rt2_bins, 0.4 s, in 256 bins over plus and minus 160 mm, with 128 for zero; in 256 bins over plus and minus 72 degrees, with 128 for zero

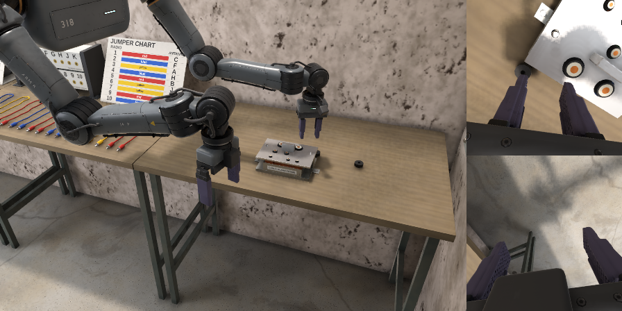R 564 -81 219, 0 0 -100, 0 -100 0, 94. L 539 446 102, 0 -1 -100, -80 -61 1, 42. Base. Camera 1020 -637 775, -50 67 -55, 81 59 -3

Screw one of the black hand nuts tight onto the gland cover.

0 128 128 128 128 128 128 0 141 153 110 128 128 144 142 128 128 128
